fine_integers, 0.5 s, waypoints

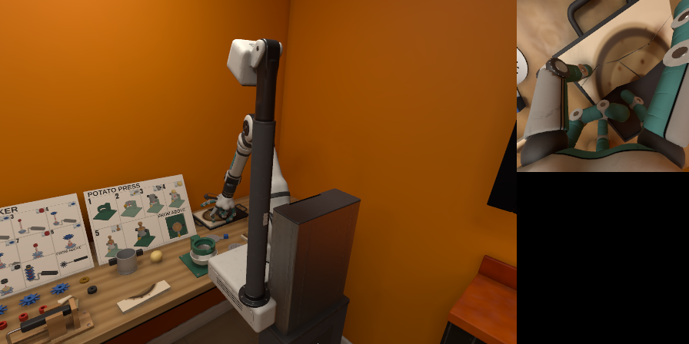R 594 -85 30, 26 13 -96, 18 -98 -8, 64, tips 0 -39 146, 112 -37 129, 24 33 147, -24 33 147, 20 7 93. Base. Camera -554 590 767, 74 -59 -34, -61 -79 5
59365,-8539,2965,-29971,-2536,-4128,6438,0,-3894,14606,11158,-3652,12928,2404,3293,14684,-2406,3303,14684,1983,650,9331,0,0,0

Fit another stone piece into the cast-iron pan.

58896,-8468,5566,-30042,-2024,-4129,6518,0,-3994,14598,11180,-3663,12908,2428,3322,14693,-2440,3299,14695,1972,650,9332,-1,2,0
